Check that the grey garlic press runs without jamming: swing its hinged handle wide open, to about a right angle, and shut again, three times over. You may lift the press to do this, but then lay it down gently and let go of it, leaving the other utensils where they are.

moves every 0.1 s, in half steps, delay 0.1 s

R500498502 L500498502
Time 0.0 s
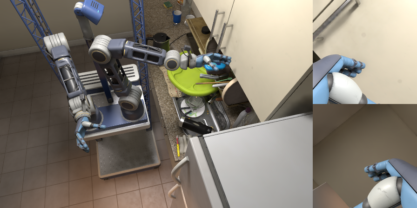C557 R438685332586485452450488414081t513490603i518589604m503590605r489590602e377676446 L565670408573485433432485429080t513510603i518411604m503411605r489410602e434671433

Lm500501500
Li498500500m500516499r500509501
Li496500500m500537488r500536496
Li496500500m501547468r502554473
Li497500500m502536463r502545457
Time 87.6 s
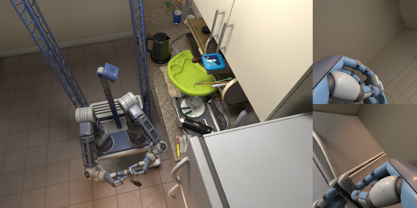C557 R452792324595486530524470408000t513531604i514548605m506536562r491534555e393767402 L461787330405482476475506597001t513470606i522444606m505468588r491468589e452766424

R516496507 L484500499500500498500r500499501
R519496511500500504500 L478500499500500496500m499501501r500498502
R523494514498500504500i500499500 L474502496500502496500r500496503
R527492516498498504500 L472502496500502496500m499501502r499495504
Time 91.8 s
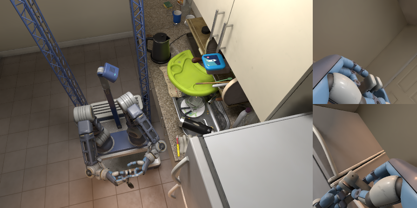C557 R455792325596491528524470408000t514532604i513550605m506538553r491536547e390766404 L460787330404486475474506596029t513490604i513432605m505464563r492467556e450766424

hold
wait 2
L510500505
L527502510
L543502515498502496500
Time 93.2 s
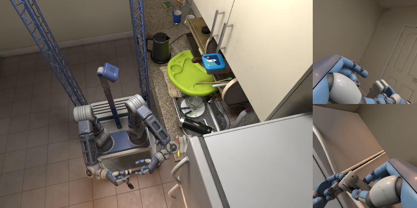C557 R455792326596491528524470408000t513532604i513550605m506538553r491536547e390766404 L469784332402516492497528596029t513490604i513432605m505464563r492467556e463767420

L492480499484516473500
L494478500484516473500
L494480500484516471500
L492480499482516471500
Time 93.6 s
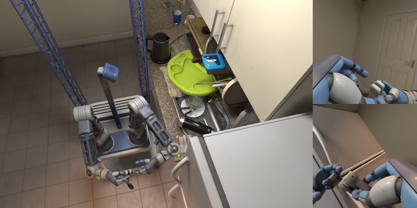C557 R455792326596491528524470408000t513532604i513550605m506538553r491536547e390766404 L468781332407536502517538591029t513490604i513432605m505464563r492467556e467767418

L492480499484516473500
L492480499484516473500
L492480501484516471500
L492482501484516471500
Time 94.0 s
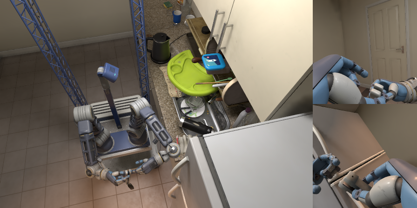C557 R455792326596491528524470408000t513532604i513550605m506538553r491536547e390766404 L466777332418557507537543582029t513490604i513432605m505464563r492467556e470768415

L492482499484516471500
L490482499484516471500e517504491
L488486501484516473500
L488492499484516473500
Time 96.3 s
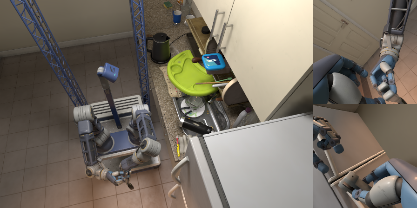C557 R455792326596491528524470408000t513532604i513550605m506538553r491536547e390766404 L458773329491599490594512533031t513491604i513430606m505464565r492467556e471769407

Lt500516498i505487499m500451532
L498498504500500500500i504491498m501459515
Lm501477502
L500498502m501491499
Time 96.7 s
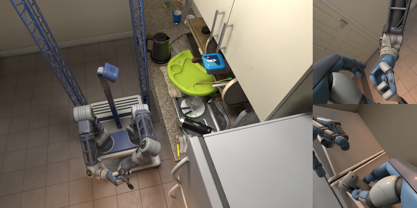C557 R455792326596491528524470408000t513532604i513550605m506538553r491536547e390766404 L458774329492599490594511533080t513509604i519413605m504419606r492467556e470769408

hold
hold
hold
hold
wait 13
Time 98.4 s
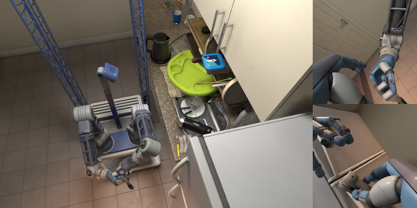C557 R455792326596491528524470408000t513532604i513550605m506538553r491536547e390766404 L458774329491599490594511533080t513511603i520412605m505410605r492467556e470769407

Rt503526487
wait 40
Rt504526487
hold
hold
hold
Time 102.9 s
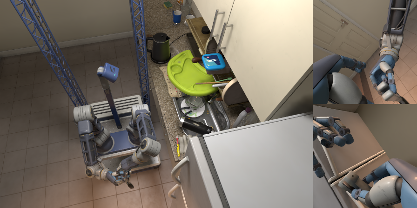C557 R455792326596491528524470408000t514532604i513549605m506538553r491536547e390766404 L458774329491599490594511533080t513511603i520412605m505410605r492467556e470769407

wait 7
Lt500498501i500501500m500501500
L500502502500500502500t500483501i500512500m500512500
L500506502m500512500
L500510500498502504500t500489500i500509499m500512500
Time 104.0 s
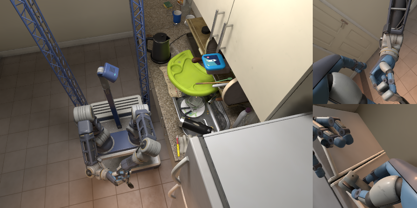C557 R455792326596491528524470408000t514532604i513549605m506538553r491536547e390766404 L458774329491599490594512533080t513508604i519416606m505413605r492467556e470769408

L500512500498502506500i500509499m500512500
L500512500498502506500t500495499i500506500m500512500
L500514500498504504500t500499498i500506500m500505500
L500516500498504506500t500493499i500505500m500505500
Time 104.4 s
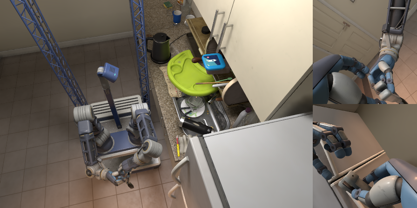C557 R455792326596491528524470408000t514532604i513549605m506538553r491536547e390766404 L458777328487599489594516531052t513494605i519430605m505430605r492467556e470769409

L500516500498502506500t501492500i500507500m500505499r500499499
L500514502498502504500t500497500i500502500m500502500
L500514502498502504500t500489499i500505500m500505499r500500499
L498514500t499500500i500499500m500499500r500500501
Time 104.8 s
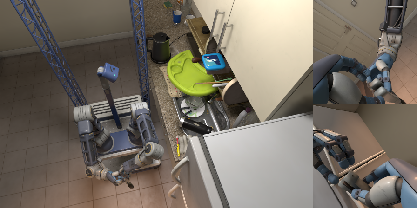C557 R455792326596491528524470408000t514532604i513549605m506538553r491536547e390766404 L458780328483598488594520529039t513487605i519436605m505435605r491466555e469768410

L496514500t500501500r500500501
L496512500
L498510500
L498510502
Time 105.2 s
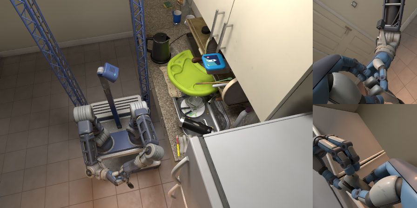C557 R455792326596491528524470408000t514532604i513549605m506538553r491536547e390766404 L457784328482598487594521528039t513486604i519435605m505435605r491466556e468768411

L498508502
hold
hold
hold
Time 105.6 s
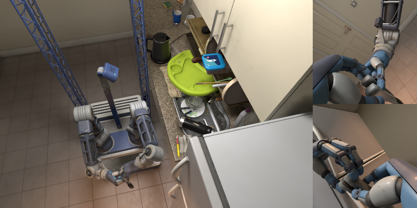C557 R455792326596491528524470408000t514532604i513549605m506538553r491536547e390766404 L457786327482598487594521528040t513487604i519435605m505434605r491466556e468768412

L498500502t500495500i500510500m500510500
hold
L500500502t500495500i500505500m500504500
Lt500496500i500499500m500498500
Lt500492499i500504499m500504499r500500499
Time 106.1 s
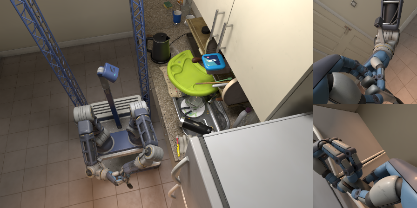C557 R456792326596491528524470408000t514532604i513549605m506538553r491536547e390766404 L457786327482598487594521528029t513483605i520441605m505441605r491466556e468768412

Lt502476493i499514496m499514495r500500497
Lt504464483i498523492m499521491
Lt505461480i497523491m499521490
Lt505460480i496524491m499522490r500500498
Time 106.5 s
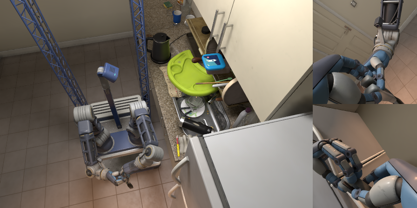C557 R456792326596491528524470408000t514532604i513549605m506538553r491536547e390766404 L457786327482598487594521528024t513480604i521443605m505442605r491466553e468768412

Lt504463482i496523492m499521491r500500498
Rt501520491i504479491 Lr500500498
Rt500507498i501492498 Lt505462480i498524490r500500498
Rt500499500i500501500 Li495527488m505512494r500500498
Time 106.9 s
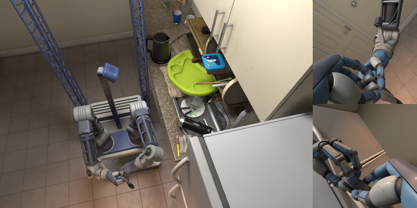C557 R455792326596491528524470408000t513531604i513549605m506538553r491536547e390766404 L457786327482598487594521528018t513477603i522441606m500451602r492466551e468768412

Rt501498500i500503500 Lt503465481i496529487m504508495r500500498
Lt502466483i499530487m503507496r500499498
Lt502468483i495533485m501510496r500499498
Rt500504499 Lt501475489i494529488m501508498r500499498
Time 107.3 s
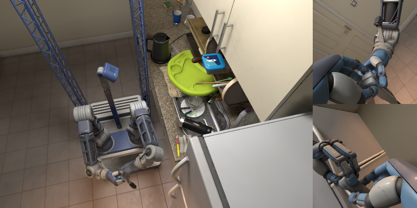C557 R455792326596491528524470408007t514525605i513553605m506538553r491536547e390766404 L457786327482598487594521528010t514470601i522442606m503453602r491465549e468768412

Rt500505499 L498498504t500483494i495524492m501505499
Rt500506498 Lt500484495i495518494m502502499r500499499
Rt501507498 Lt501484495
Ri499499500 Lt502487496i494515495m501499500
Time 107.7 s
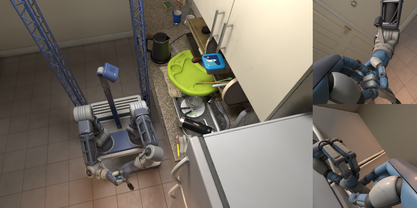C557 R456792326596491528524470408008t513525605i513553605m506538553r491536547e390766404 L457786327482598487594521528011t511473603i522445606m504453603r491464547e468768412

Rt501508498 Lt501490497i496514496m501498501
Rt502508498 Lt501493498i497513497m501496502
Rt502509497 L500498504500500502500t501494498i498512496
R498496502498500504500 L500498504502494504500
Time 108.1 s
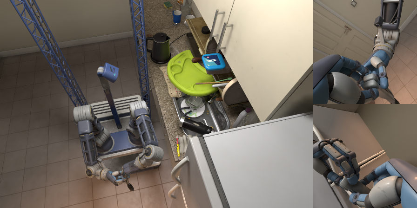C557 R456792326596491528524470408007t513526605i513553606m506537553r491536547e390766404 L457786327482597487594521528012t512473604i521443606m505453604r491464547e468768412

R496494502495502508500t502510497i500498499 L502498504502488504500
R494492502495504510500 L502498504504482506500t501491497i496518494m501497501
R494492502495504510500t502510497 L502500504503478510500t501486495i496520492m501499500
R494492502493502510500t500506498i500497499m499499510r500498509 L502500504503478510500t502484494i496522492m501501500
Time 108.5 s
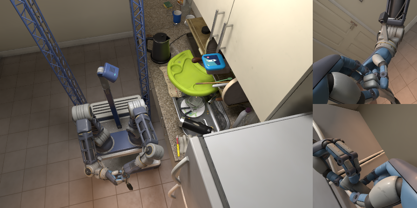C557 R455792326596497527525469408007t513527604i513553605m506537553r491536547e388766406 L457786327479597487589525538012t512473603i521444606m505453603r491464547e466767414

R494492502493502510500t500508498i501492498m500499509r500498508 L502500504503478508500t502482494
R494492502495504510500t501513496i502486496m500500504r500499504e477502508 L502500504504482506500t503481493i496523491m500502500
R494494500497504508500t503520493i503481493m500500498r500500498e480502507 L504500504502488504500t503482493i496519493m500501499
Ri503484494 L502498502502492502500t503485495i496518494m501500500
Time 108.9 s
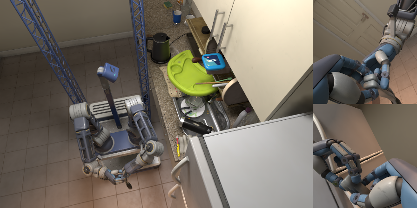C557 R454791326597505525525468409005t512526604i513551605m506537560r491534553e384766408 L457786328475596485581529551011t512472603i521444606m505453604r491464547e461767418

Rt503516495i502488496m500500497r500500498 Lt503488496i497516494m501498500
R496496502498500500500t502513496i501491497r500500498 L502500502t503490497i497516495m501498501
Rt502510497i501494498m500500497r500500498 Lt502491497i497515495m501497501
R498496502t502507498i501496499r500501498
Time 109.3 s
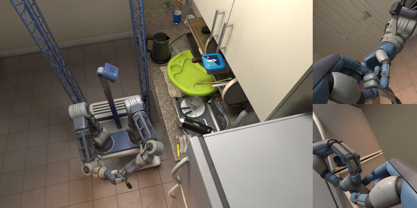C557 R454791326597506525525467409005t512526604i513551605m506537556r491534550e383766408 L457786328475596486580529553012t512472603i521443606m505452604r491464547e461767418

Rt502509497i501495498m500501498
Rt503516494i502487495m500501500 Lt502491497
Rt504525490i503480491m500501500 Lt502489496i496519493m500499501
Rt504526489i504479491m500500499r500501499 Lt502487496i496521493
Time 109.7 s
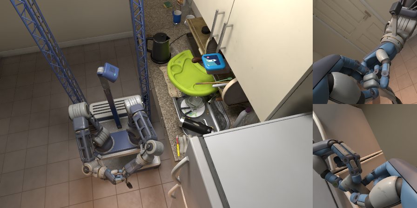C557 R454791326597506525525467409005t512527604i513551605m506537554r491535549e383766408 L457786328475596485580529553012t513472603i521443606m505452604r491464547e461767418

Lt502486495i496522492m500499501
Rt504524490i498477489r500501499 Lt502484494i497523491
Rt506524490i502478490m500501499 Lt503485495i497519494
Rr500500499 Lt503487496i497518494
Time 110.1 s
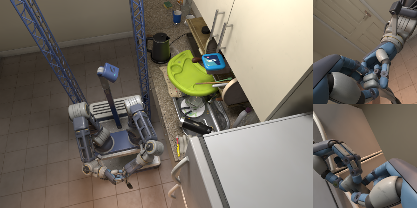C557 R454791326597506525525467409004t511527604i513550605m506537553r491536548e383766409 L457786328475596485580529553011t513472603i522444606m505453604r491464547e461767418

Lt503489496m501498501
Rt506525488i502479490 Lt502491497i497516495
Lt502492497i497515495m501497501
Lt501494499i498511497
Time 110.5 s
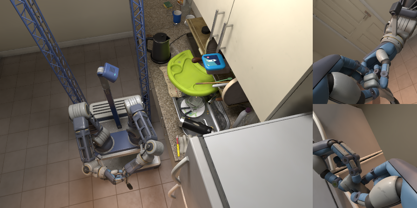C557 R454791326597506525525467409004t512528604i515550605m506538553r491536547e383766408 L457786328475596485580529553012t513472603i521443606m505453604r491464547e461767418

Rt507525489 Lt500498499i499504499m500499500
Lt500501500i500499500
Lt500503500i500497500m500497500
Lt500505500i500496499m500495500
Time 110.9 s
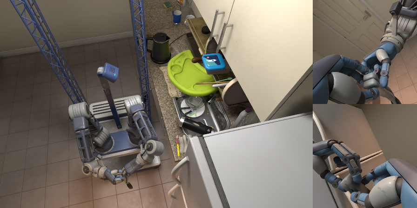C557 R454791326597506525525467409004t513527604i515550605m506538553r491536547e383766408 L457786328475596485580529553014t513473603i521441606m505452604r491464547e461767418

Lt500510501i499493499m500484501r500501504
Lt500509501i498494499m500482501
Lm500482501r500501504
Lt500504500i499501499m501488500r500501505
